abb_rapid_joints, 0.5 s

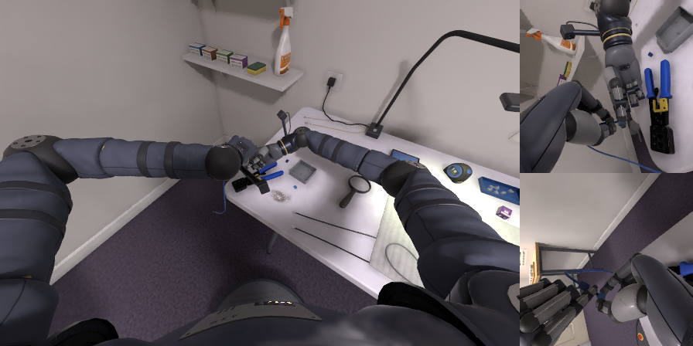R joints 63 31 -78 70 140 -63 31, 514 2 871, -69 72 1, 57 55 -62, 0, tips 15 36 124, 16 56 125, 7 46 63, -10 43 56, -22 41 51. L joints 85 26 -96 121 29 -81 58, 515 15 894, 38 23 -89, -78 61 -17, 0, tips 15 -40 124, 16 -52 126, 6 -45 63, -10 -43 56, -22 -42 50. Torso joints 615. Base. Head -6 52. Camera 125 -8 1320, 62 -6 -78, -10 -100 0
T_ROB_R: MoveAbsJ [62.9,30.7,-78.2,69.7,140.2,-62.7,31.3], vmax, fine, tool0;
T_ROB_R: g_MoveTo 0.1;
T_ROB_R: Set_thumb [15.0,35.6,124.0];
T_ROB_R: Set_index [16.1,55.8,125.0];
T_ROB_R: Set_middle [6.8,45.6,63.2];
T_ROB_R: Set_ring [-10.1,42.9,55.7];
T_ROB_R: Set_little [-21.7,41.5,51.2];
T_ROB_L: MoveAbsJ [84.9,26.3,-96.3,120.5,29.0,-80.5,57.6], vmax, fine, tool0;
T_ROB_L: g_MoveTo 0.0;
T_ROB_L: Set_thumb [15.2,-39.7,124.4];
T_ROB_L: Set_index [16.4,-52.3,125.9];
T_ROB_L: Set_middle [6.4,-45.1,63.1];
T_ROB_L: Set_ring [-10.1,-43.3,55.7];
T_ROB_L: Set_little [-21.7,-41.9,50.5];
Set_torso [615.0];
Set_base [0.0,0.0,0.0];
Set_head [-5.6,51.7];

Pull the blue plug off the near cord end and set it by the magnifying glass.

T_ROB_R: MoveAbsJ [62.6,30.8,-78.2,69.8,140.1,-62.7,31.2], vmax, fine, tool0;
T_ROB_R: g_MoveTo 0.0;
T_ROB_R: Set_thumb [15.1,42.9,122.0];
T_ROB_R: Set_index [16.9,48.7,122.5];
T_ROB_R: Set_middle [6.8,45.6,63.0];
T_ROB_R: Set_ring [-10.2,43.2,55.5];
T_ROB_R: Set_little [-21.3,41.5,51.2];
T_ROB_L: Set_thumb [16.8,-48.7,121.3];
T_ROB_L: Set_index [18.1,-43.7,122.9];
T_ROB_L: Set_middle [6.4,-45.1,63.6];
T_ROB_L: Set_ring [-10.3,-43.5,55.4];
T_ROB_L: Set_little [-21.3,-41.9,50.4];
Set_base [0.1,0.0,0.0];
